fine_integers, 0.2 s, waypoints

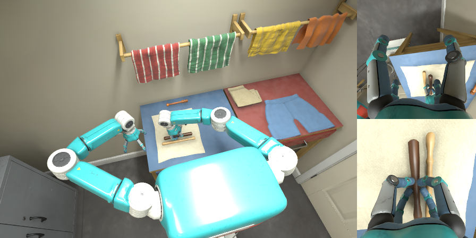R 442 52 831, -2 -30 -96, -64 74 -21, 21, tips 0 -14 120, 10 0 119, 0 20 122, -22 0 122. L 405 300 938, -1 0 -100, 82 57 -1, 126, tips 0 73 123, 73 0 123, 0 -73 123, -73 0 123. Base. Camera -127 148 1868, 55 -10 -83, -25 -97 -5
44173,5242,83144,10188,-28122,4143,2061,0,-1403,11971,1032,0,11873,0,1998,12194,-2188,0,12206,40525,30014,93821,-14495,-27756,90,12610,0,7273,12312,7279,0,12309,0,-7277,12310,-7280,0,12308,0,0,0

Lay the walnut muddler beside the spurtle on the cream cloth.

44257,5255,82998,10115,-28215,4072,585,0,-1347,11906,909,0,11781,0,1085,11790,-1202,0,11792,40534,30011,93857,-14496,-27757,88,12610,0,7273,12312,7279,0,12309,0,-7277,12310,-7280,0,12308,0,0,0
